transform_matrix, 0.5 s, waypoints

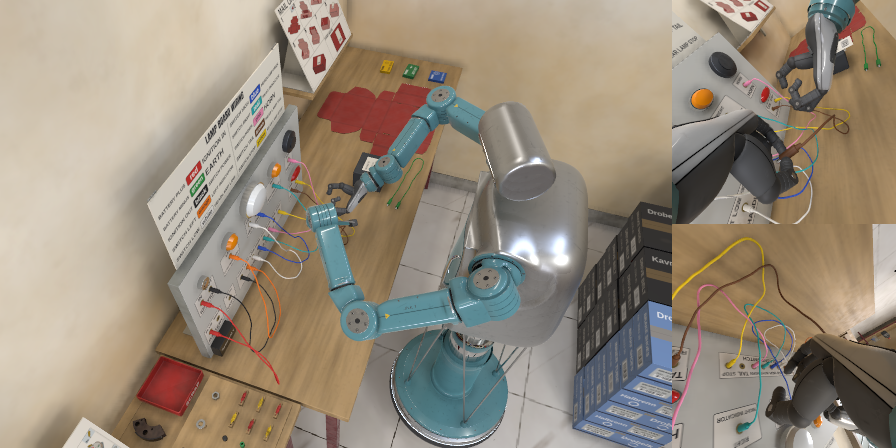R 562 -99 206, 98 17 -7, -17 69 -70, 13, tips 17 27 106, 17 67 108, 7 44 74. L 536 30 195, 0 0 -100, -59 81 0, 0, tips 18 -35 106, 19 -56 107, 6 -45 63. Base. Camera 200 877 1329, 20 -61 -77, -95 -32 0
right matrix: 0.075 -0.167 0.983 0.562 -0.703 0.690 0.171 -0.099 -0.707 -0.704 -0.066 0.206; gripper: 0.013; thumb: 0.017 0.027 0.106; index: 0.017 0.067 0.108; middle: 0.007 0.044 0.074
left matrix: -0.806 -0.592 0.001 0.536 -0.592 0.806 0.000 0.030 -0.001 -0.001 -1.000 0.195; gripper: 0.000; thumb: 0.018 -0.035 0.106; index: 0.019 -0.056 0.107; middle: 0.006 -0.045 0.063
base: 0.000 0.000 0.000

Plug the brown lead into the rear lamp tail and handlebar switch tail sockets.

right matrix: 0.244 -0.279 0.929 0.495 -0.662 0.652 0.370 0.035 -0.709 -0.705 -0.026 0.229; thumb: 0.017 0.028 0.106; index: 0.017 0.067 0.107
left matrix: -0.860 -0.511 0.001 0.500 -0.511 0.860 0.004 0.139 -0.003 0.003 -1.000 0.202; thumb: 0.019 -0.048 0.100; index: 0.022 -0.043 0.098; middle: 0.006 -0.045 0.062
base: -0.001 0.000 0.000
